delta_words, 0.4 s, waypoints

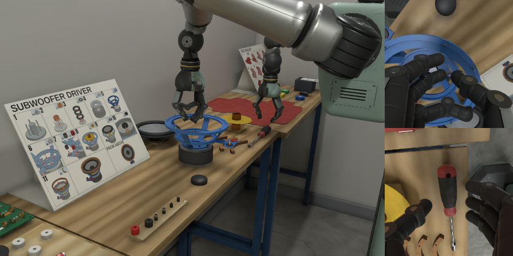R 328 451 1505, 1 100 -1, 87 -1 -49, 44, tips 0 -32 145, 23 30 147, 0 30 147, -23 30 146. L 0 345 1131, 1 100 0, -97 0 -23, 5, tips 0 12 144, 23 -15 147, 0 -11 147, -23 20 108. Base. Camera 1380, 1 32 95, 100 -3 0

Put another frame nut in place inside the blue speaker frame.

R right 0 open 1t500499500i500500500m500500500r500500500 L right 15 down 21 away 92 ccw 3 close 5t500493497i500500500m500512495r500500500 B500500500
